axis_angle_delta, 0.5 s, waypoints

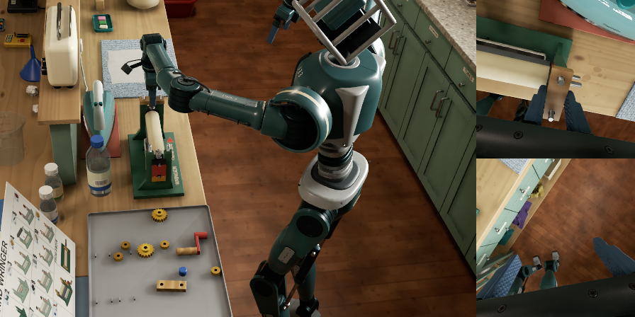R 356 -289 1193, 26 1 -96, 0 -100 -1, 110. L 590 126 1047, 0 -1 -100, 66 -76 1, 27. Base. Camera -415 1521 2286, 33 -68 -65, -86 -50 9

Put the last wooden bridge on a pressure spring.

right position: 0.0 0.0 0.0
left position: 0.0 0.0 0.0; rotation: 0.75 -0.66 0.00 0.5; gripper: 3.7
base: 0.0 0.0 0.0
